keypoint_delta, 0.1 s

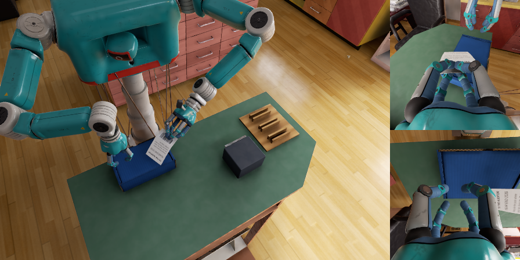R -251 777 447, -1 100 -1, 95 1 -30, 36, tips 0 -25 123, 25 0 123, 0 24 123, -25 0 123. L -83 766 526, -59 41 -70, -73 -64 24, 0, tips 0 7 121, 7 0 122, 0 -6 123, -6 0 123. Base. Camera 918, 1 81 59, 100 -1 0

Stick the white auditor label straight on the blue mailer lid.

R500500500496501502504501499t500499500i500500500m500500500r500500500 L468504466460498548463504538t500492495i484500490m500517488r517500489 B500500500
